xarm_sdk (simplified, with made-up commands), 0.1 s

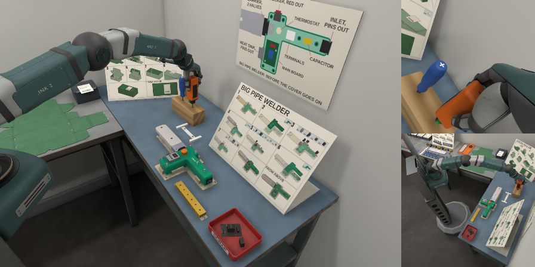R 782 -344 983, 4 -2 -100, 89 -45 4, 37, tips 15 18 124, 21 73 125, 5 68 126. Base. Camera -263 -524 1520, 79 11 -61, 14 -99 1
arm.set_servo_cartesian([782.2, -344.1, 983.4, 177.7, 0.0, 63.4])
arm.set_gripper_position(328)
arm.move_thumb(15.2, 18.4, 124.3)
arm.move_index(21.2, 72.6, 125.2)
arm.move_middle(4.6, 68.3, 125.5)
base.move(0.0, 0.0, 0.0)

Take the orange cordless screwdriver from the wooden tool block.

arm.set_servo_cartesian([782.3, -344.2, 990.3, 177.7, -0.1, 63.5])
arm.set_gripper_position(195)
arm.move_thumb(18.2, 53.3, 113.2)
arm.move_index(20.3, 50.0, 118.4)
arm.move_middle(4.9, 53.5, 120.3)
